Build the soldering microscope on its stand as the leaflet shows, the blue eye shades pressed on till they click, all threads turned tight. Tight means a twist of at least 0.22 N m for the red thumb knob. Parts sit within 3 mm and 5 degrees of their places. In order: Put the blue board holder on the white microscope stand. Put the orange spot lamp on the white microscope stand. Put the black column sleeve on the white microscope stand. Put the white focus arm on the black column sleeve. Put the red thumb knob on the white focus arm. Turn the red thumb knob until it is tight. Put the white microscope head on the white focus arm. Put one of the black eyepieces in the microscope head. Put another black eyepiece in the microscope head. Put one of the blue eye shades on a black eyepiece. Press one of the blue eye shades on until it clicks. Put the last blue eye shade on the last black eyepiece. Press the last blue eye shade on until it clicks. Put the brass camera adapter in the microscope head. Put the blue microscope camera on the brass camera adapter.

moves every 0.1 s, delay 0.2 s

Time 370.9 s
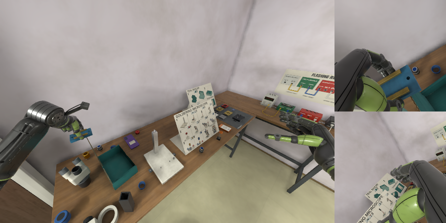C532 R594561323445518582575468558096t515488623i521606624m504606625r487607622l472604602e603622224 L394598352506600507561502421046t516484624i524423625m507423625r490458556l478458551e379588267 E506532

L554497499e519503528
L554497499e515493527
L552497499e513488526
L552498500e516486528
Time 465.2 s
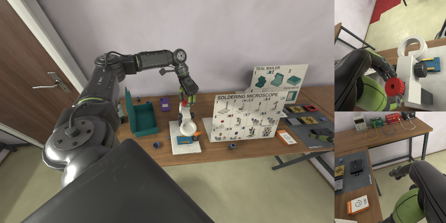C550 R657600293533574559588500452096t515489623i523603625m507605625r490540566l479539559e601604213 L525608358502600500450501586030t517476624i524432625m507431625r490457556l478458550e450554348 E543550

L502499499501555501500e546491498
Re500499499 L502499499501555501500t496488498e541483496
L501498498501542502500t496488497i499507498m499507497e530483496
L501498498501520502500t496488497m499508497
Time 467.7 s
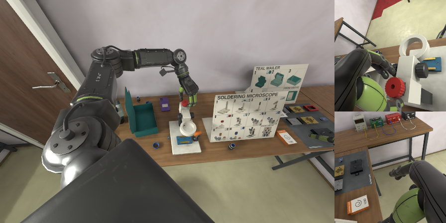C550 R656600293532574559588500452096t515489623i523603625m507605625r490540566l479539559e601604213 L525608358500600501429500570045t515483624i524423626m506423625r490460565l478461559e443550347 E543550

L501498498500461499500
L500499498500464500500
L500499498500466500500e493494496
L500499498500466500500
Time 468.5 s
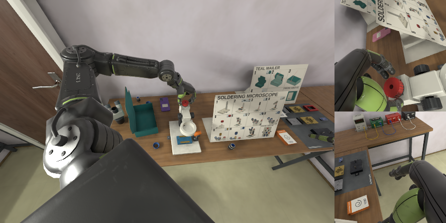C550 R656600293533574559588500452096t515489623i523603625m507605625r490540566l479539559e601604213 L525608358500600500409500459045t515483624i524423626m506423625r490460566l478461559e428547341 E543550

hold
hold
hold
L499500500500479500500t500495500i500505500m500505500e512507506
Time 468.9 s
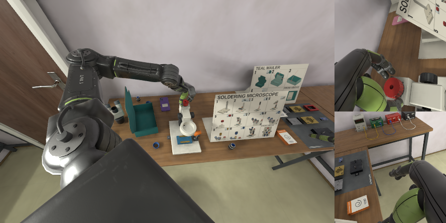C550 R656599293532574559588500452096t515489623i523603625m507605625r490540566l479539559e601604213 L525607358501600500424501435045t515483624i524423626m506423625r490460566l478461559e430549342 E543550

L499500500499457500500
L500500499500450500500i500506500m500505500
L501499499501452500500t500497500i500505500m500505500
L500499498501468500500t500497500
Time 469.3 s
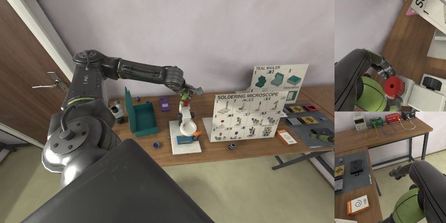C550 R657599293533574559588500452096t515489623i523603625m507605625r490540566l479539559e601604213 L525608358501600500448500414038t515480624i524427626m506427625r490460566l478461559e435551344 E543550

L499499498500487501500t500501500i500501500m501500500
Lt501495499i500503499m500503499
L499499499500501500500t501488497i499507498m500507497r500500497l501499498
L499499499500505500500l501499497
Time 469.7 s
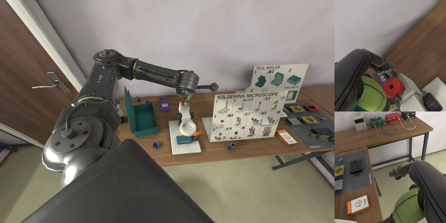C550 R656600293532574559588500452096t515489623i523603625m507605625r490540566l479539559e601604213 L525608358501600501493501400032t515478624i524431626m506430626r490460566l478461559e447552348 E543550

L499498499500510500500r500500497
L500498499500526500500t500489498r500500497l501499498
L500499498500543500500t499490498m500505499r500500497l501499498e462498488
L499498498501548500500t500488498r500500497l500500498
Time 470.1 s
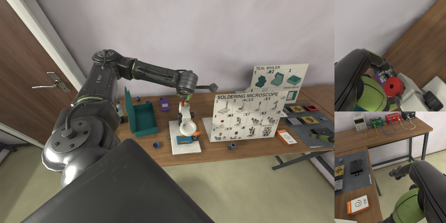C550 R656599293532574559588500452096t515489623i523603625m507605625r490540566l479539559e601604213 L525608358501600500486500401030t516476624i524432625m506431625r490460563l479460556e445552347 E543550

L499499498500546500500t500487497i499507498m500506498r500499497l500500498
L500499499500543500500t500486497i499509498m500508498l500500498
L500499499500539499500r500499498l500499498
L500499499500537499500l500499498
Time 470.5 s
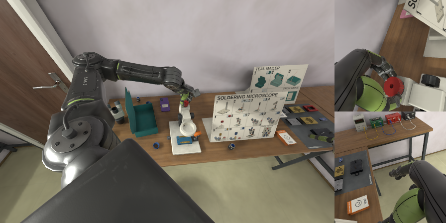C550 R656600293533574559588500452096t515489623i523603625m507605625r490540566l479539559e601604213 L525609358500600500427500431030t516476624i524432625m506431625r490460559l479460554e431552342 E543550

L500499499500536500500i499507498m500506497r499499499
L500498499500536500500t499487497m500505498l500499499
Re501500501 L500498499500536499500t499489497i499506498r500499499e512498506
L500498499500539499500r500498499
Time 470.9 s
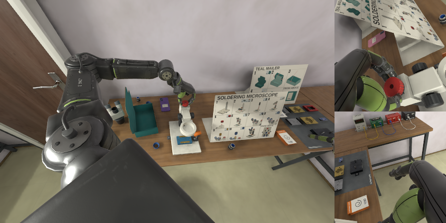C550 R656600293533574559588500452096t515489623i523603625m507605625r490540566l479539559e601604213 L525609359500600500403500475029t516476624i524432625m506431625r490459557l478459552e427552341 E543550

L501498499501543500500t499487497i499506499
L501498499501546500500t499485496i499508498m500507497
L501498499501550500500t499484496m500507498e542502513
L501498499501553500500t499483496i499510498m500508498
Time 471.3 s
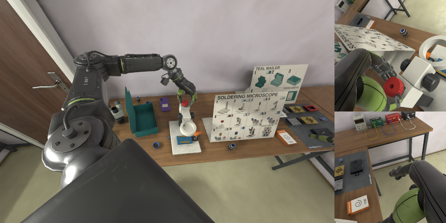C550 R656600293533574559588500452096t515489623i523603625m507605625r490540566l479539559e601604213 L525609359501600500408501540030t516476624i524432625m506431625r490457556l478458551e435553344 E543550

L501498499501555501500
Re501500501 L501498499501555501500e555499506
L501498499501555501500t498486497i499508498m500507498
L501498499501555501500t498488497i499507498m500506498
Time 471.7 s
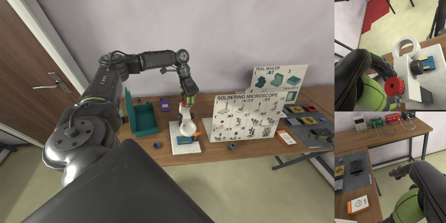C550 R656600293533574559588500452096t515489623i523603625m507605625r490540566l479539559e601604213 L525609358502600500463500593029t516476624i524432625m506431625r490457556l478458551e454555349 E543550

Re500500502 L501499499501555502500t497490498i499506498m500505498e544488497
L501499499501548502500t497492498e534481495
L501498499501527502500
L501498499501509501500t498490498i498508499m500506498
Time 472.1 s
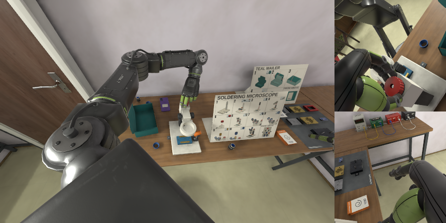C550 R656600293533574559588500452096t515489623i523603625m507605625r490540566l479539559e601604213 L525609358502600499544500590029t516476624i525432625m506431625r490457556l478458551e473551349 E543550

Lt498488497i498509498m500507498
Lt498487497
Lt499492499i499506499m500505499
Lt500498500i500501500m500501500
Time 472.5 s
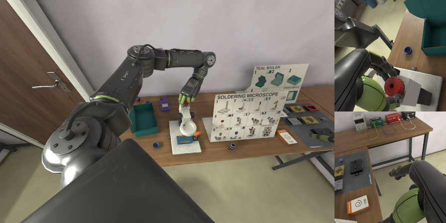C550 R656599293533574559588500452096t515489623i523603625m507605625r490540566l479539559e601604213 L525608358501600499564500577030t516476624i524431626m506431625r490457556l478458551e476548348 E543550

L501498498501499501500t500502500i500498500m500499500
L500499498501498500500t500504500i500496500m500497500
L500499499501497500500t500507500i500492500m500494500r500501501l500500501
L499499499501495501500t499505500i499493500m500494500r500502503l501502503
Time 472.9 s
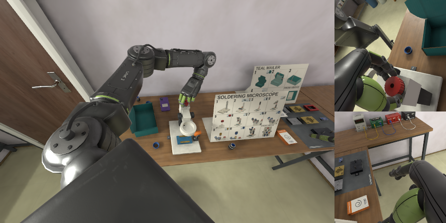C550 R656599293533574559588500452096t515489623i523603625m507605625r490540566l479539559e601604213 L525608358501600499563500578033t516477624i525429626m506429626r490457556l478458551e477548348 E543550

L499499499501487501500i499496500r500503504l501502506
L499499499501468500500i500500499r500501506l500501503e485501502
L498499499500452499500r500501504l500500502
L498498499500446499500l500500502
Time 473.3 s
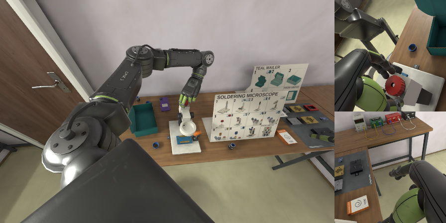C550 R656599293532574559588500452096t515489623i523603625m507605625r490540566l479539559e601604213 L525608358501600500549499587045t515483624i524422626m506423626r490460560l479460555e475549348 E543550

L498499499499445500500r500500502e457501500
L499499498499445499500r500500502l500500502
L500498498500445499500r500500502
L499498498500445500500r500500502e451498490
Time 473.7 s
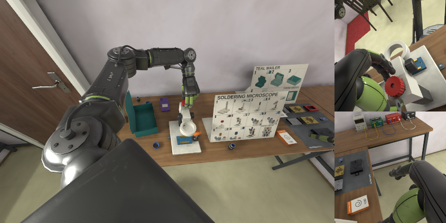C550 R656600293532574559588500452096t515489623i523603625m507605625r490540566l479539559e601604213 L525609358500600500480500598045t515483624i524423625m506423626r490460563l478460557e459550349 E543550

L499498498500446499500l501501501
L500499498500453499500e465494488
L500499498500459499500
L500498499500462499500e480492491
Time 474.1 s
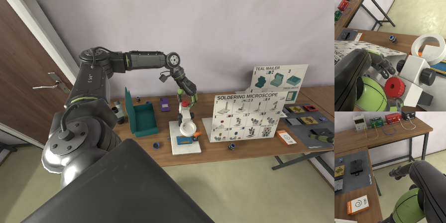C550 R656600293533574559588500452096t515489623i523603625m507605625r490540566l479539559e601604213 L525609359500600500410500543045t515483624i524423625m506423626r490460566l479461559e438549345 E543550

L500499498500464500500
L500499498500466500500
L500499498500466500500
L500499498500465500500e500507501
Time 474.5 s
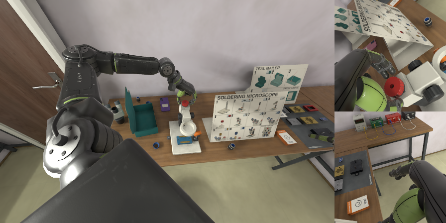C550 R656600293533574559588500452096t515489623i523603625m507605625r490540566l479539559e601604213 L525609358500600500401500488045t515483624i524423625m506423626r490460566l479461559e429546341 E543550

L501498499500465500500e505514504
L500499500501471499500
L501498499501485499500
L500498499
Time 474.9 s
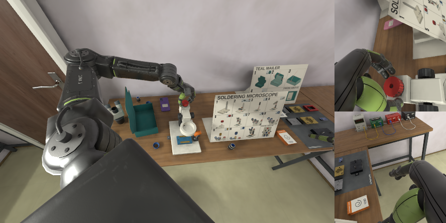C550 R656600293533574559588500452096t515489623i523603625m507605625r490540566l479539559e601604213 L525609358500600499416500445045t515483624i524423625m506423626r490460566l479461559e428549342 E543550

hold
hold
Re500500501 L500499499500479500500t500495500i500504500m500506499e513507506
L500499499500458500500
L501499498500451500500i500504501m500505500
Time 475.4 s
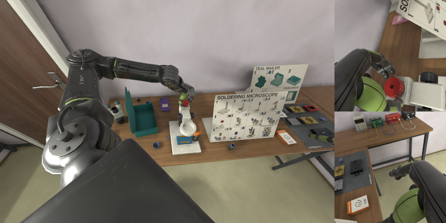C550 R656600293532574559588500452096t515489623i523603625m507605625r490540566l479539559e601604213 L525608358501600500424501435045t515483624i524423625m506423626r490460566l479461559e429549342 E543550

L501498499500452500500t500496500i500504500m500504500
L500498499501467500500i500505500
L500498498501487501500i499502500m500501500
Lt502490498i499503499m500504498r500499498l500500498
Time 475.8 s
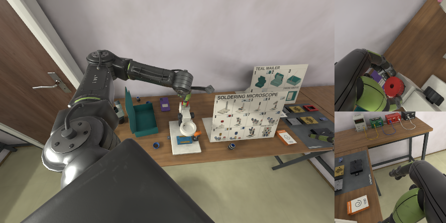C550 R656600293533574559588500452096t515489623i523603625m507605625r490540566l479539559e601604213 L525609358501600500483500402034t515478624i524428625m506429625r490460566l479461559e444552347 E543550

L499499499500501500500t503483496i499506498m500507497r500500497
L499499499500505500500t502483496i499508498m500508497r500500497l501500497
L500498499500510500500t502483495i499509498m499509497r500500497
L500499499500526500500t501483496r500500497l501499498
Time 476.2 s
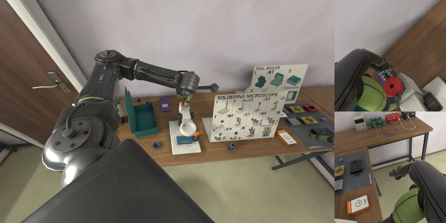C550 R656600293533574559588500452096t515489623i523603625m507605625r490540566l479539559e601604213 L525608358501600500494500400031t515476624i524430625m506430625r490460565l479461558e448552348 E543550

L500499499500544500500m500509498r500500497l500500498e461497489
L500498499500549500500r500500497l500500498
L500499498500545500500
L500499498500542500500t500484496i499507499m500508498r500499497l500499498
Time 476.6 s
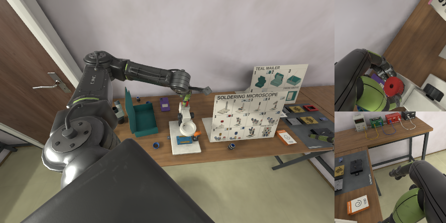C550 R656600293532574559588500452096t515489623i523603625m507605625r490540566l479539559e601604213 L525609358500600500455500411029t515475624i524431625m506431625r490460561l479460555e437552345 E543550

L500499498500539499500t500486497m500507498
L500499498500537499500t500487497i499506499l500499498
L501499498500536500500t500488497i499505499m500506498r499499499l500499499
L501499498500536500500t500490498i499504499m500505499
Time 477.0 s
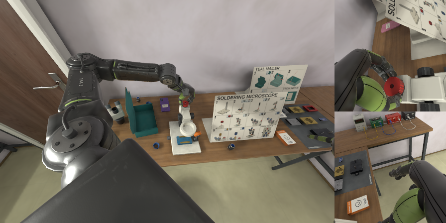C550 R656601293533574559588500452096t515489623i523603625m507605625r490540566l479539559e601604213 L525609358500600500410500456029t515476624i524431625m506431625r490459558l479460552e427552341 E543550

Re501500501 L501499498500536499500t500491498m500504499r500499499e512500506
L501499498501539500500i500503499r500498499
L500499498501543500500t499490498
L500499499500546500500t499489498e533502513
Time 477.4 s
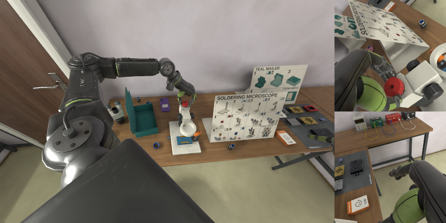C550 R657601293533574559588500452096t515489623i523603625m507605625r490540566l479539559e601604213 L525609358501600500400501509030t515477624i523432625m506432625r490458557l478459551e430552342 E543550

L501499499500550500500t499487497i499504499m500504498
L501498499501554501500m500505498
L501499498501555501500t498487497i499505499e555501510
L501499498501555501500t498487497i499506499
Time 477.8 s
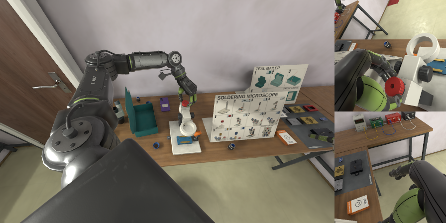C550 R657600293533574559588500452096t515489623i523603625m507605625r490540566l479539559e601604213 L525609359501600500429501570030t516476624i524431625m506432625r490457556l478459551e443553347 E543550

L501498499501555501500t497486496m500506498
L501499499501555501500e547496499
L501499498501555501500i499507498e543491497
L500498498501547502500i499508498m500507498e534485496
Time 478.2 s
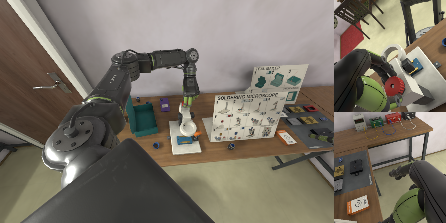C550 R656600293533574559588500452096t515489623i523603625m507605625r490540566l479539559e601604213 L525609358502600500504500600029t516475624i524431625m506431625r490457556l478459551e464554349 E543550

L500498498501528502500t497485496m500508498
Lt497484496
hold
Li499508498
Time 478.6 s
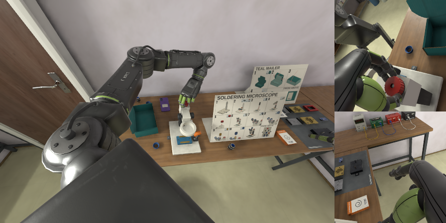C550 R656600293533574559588500452096t515489623i523603625m507605625r490540566l479539559e601604213 L525609358501600499563500578029t516475624i524431625m506431625r490457556l478459551e476549348 E543550

hold
Lt498488497i499506499m500506498
Lt499495499i500502499m500502499
L500498498501499500500t500501500i500499500m500499500
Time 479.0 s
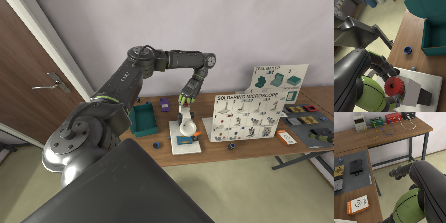C550 R656600293533574559588500452096t515489623i523603625m507605625r490540566l479539559e601604213 L525609358501600499564500577029t515475624i524431625m506431625r490457556l478459551e476549348 E543550

Lt500503500i500497500m500497500
L500499499501498500500t500505500i500495500m500495500
L500499499501495501500t500506500i499493500m500494500r500500503l500501503
L499499499500491501500i499495500r500503506
L499499499500475500500i500499500r500501504l501503504e490500501
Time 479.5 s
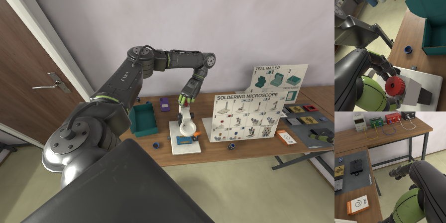C550 R656600293533574559588500452096t515489623i523603625m507605625r490540566l479539559e601604213 L525609358501600500563499578034t515478624i524428625m506429625r490457556l478459551e476549348 E543550

L499499499500456499500r500502504l501501505
L498498499500447499500r500502503
L497498499500445500500r500502503e457500501
L498499499500444500500r500500502l500500502
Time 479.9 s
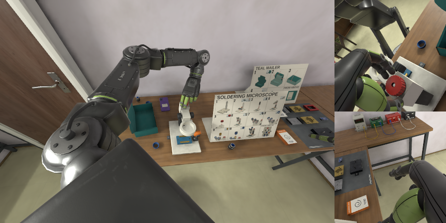C550 R656600293532574559588500452096t515489623i523603625m507605625r490540566l479539559e601604213 L525608358501600500528499596045t515483624i524423625m506423625r490459562l479461556e470549349 E543550

L500499498500445499500
L499499498500445499500r500499501e450499491
L499498498500445499500
L500498498500450499500r500500501
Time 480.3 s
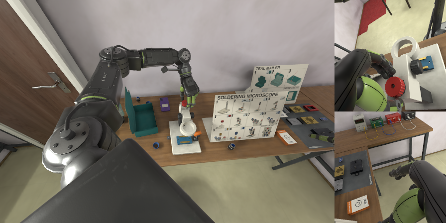C550 R656600293532574559588500452096t515489623i523603625m507605625r490540566l479539559e601604213 L525609358500600501447499585045t515483624i524424625m506423625r490460565l479461560e450550348 E543550

L500498498500457499500e472491489
L500499499500460499500
L500499499500464499500
L499499498500466500500
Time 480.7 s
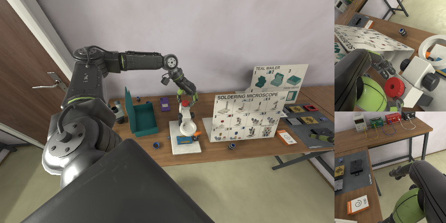C550 R656600293533574559588500452096t515489623i523603625m507605625r490540566l479539559e601604213 L525608358500600500403500526045t515483624i524424625m506423625r490460566l479461560e433547343 E543550

L500499498500466500500
L500499498500465500500e498502500
L500498498500465499500e505511503
L501498499500468499500
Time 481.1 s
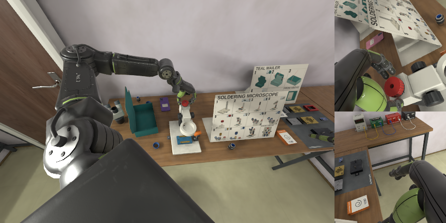C550 R656600293533574559588500452096t515489623i523603625m507605625r490540566l479539559e601604213 L525608358500600500404500473045t515483624i524424625m506423625r490460566l479461560e428545341 E543550

L501499500501481499500e508507504
L500499499501493500500
L499499499
hold
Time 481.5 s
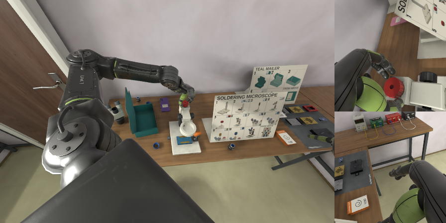C550 R656601293532574559588500452096t515489623i523603625m507605625r490540566l479539559e601604213 L525609358501600500424501435045t515483624i524424625m506423625r490460566l479461560e429550342 E543550

L500499499500496500500t500495500i500506500m500505500
L500499499500477500500i500509500e515506507
L500499499499459500500i500504500m500505500
L501499498500451500500t500496500i499504500m500505500
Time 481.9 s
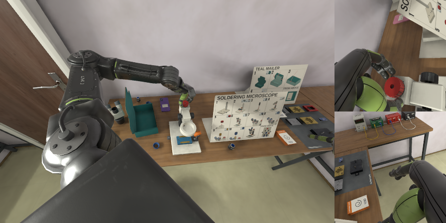C550 R656600293533574559588500452096t515489623i523603625m507605625r490540566l479539559e601604213 L525609359501600501426501432042t515482624i524425625m506425625r490460566l479461560e430550342 E543550

L501498499501453500500i499499500m500505500
L500498499501470500500t500496500m501500500e531499508
L499499498500489501500t501494499i500502500m500502499
Lt502483496i499509498m500508497r500499498l500500498
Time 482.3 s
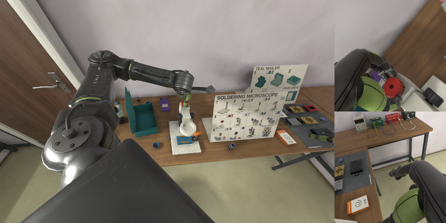C550 R656600293533574559588500452096t515489623i523603625m507605625r490540566l479539559e601604213 L525609359501600500484500401032t515478624i524431625m506430626r490460566l479461560e445552347 E543550

L499499499500502500500t504473491i499514496m499515494r500500497l501500497
L499499499500505500500t504471490i498515496m499515494r500500497
L500498499500510500500t504470490i498515496m499516494r500500497l501499497
L500498499500526500500t503471490i498515496r500500497
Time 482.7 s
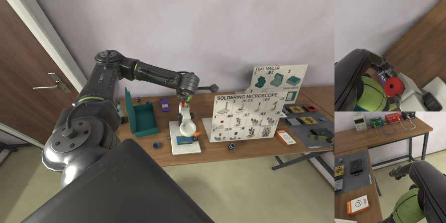C550 R656601293533574559588500452096t515489623i523603625m507605625r490540566l479539559e601604213 L525609358501600500493500400029t515475624i524432625m506431625r490460564l479461558e448552348 E543550

L500499499500542500500t502472490m500514495r500500497l500500498
L500499498500548500500t502474492i499512497m501512496r500500497l500500498
L500498498500548500500t501478494i499510498m501510497l500500498
L500499499500543500500t501480495m501510497r500499497l500499498
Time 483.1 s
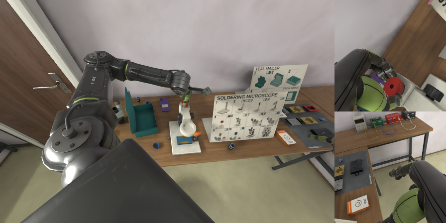C550 R656601293532574559588500452096t515489623i523603625m507605625r490540566l479539559e601604213 L525609358500600500456500410028t516475624i524432625m505432625r490460561l479460555e437552345 E543550

L501499498501539499500t500483495i498509498m500509497l500499498
L501499498501537499500t500486496i499507498m500507497
Re501500501 L501499498500536500500t500487497i499506499m500506498r499499499l500499499e502497501
L501499498500536500500t500485496
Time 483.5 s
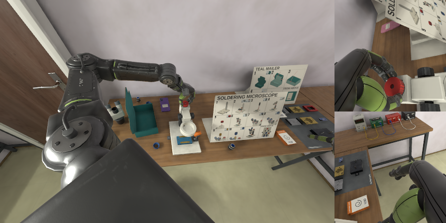C550 R657601293533574559588500452096t515489623i523603625m507605625r490540566l479539559e601604213 L525609358500600500410500456029t516476624i524432625m506432625r490459557l479459552e427553341 E543550

L501498498500538500500t500479494i499509497m500508497r499498499
L501498498500540500500t500478494i499509497
L501499499501543500500t500477494i499510497m500509497
L501498499501546500500t500475493i498511497m500510497
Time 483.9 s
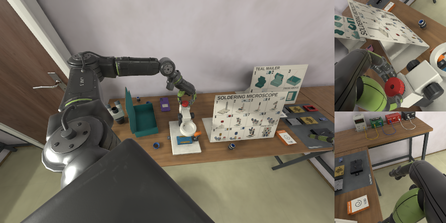C550 R657600293533574559588500452096t515489623i523603625m507605625r490540566l479539559e601604213 L525609359500600500401500510029t517477624i524433625m506432625r490458556l478458551e430552342 E543550

L501498498500550500500t499475493
L501498498500551500500t498477494
L501498499500545500500t497479494i499510498m500509497
L501498498500526501500t497481495m501508497
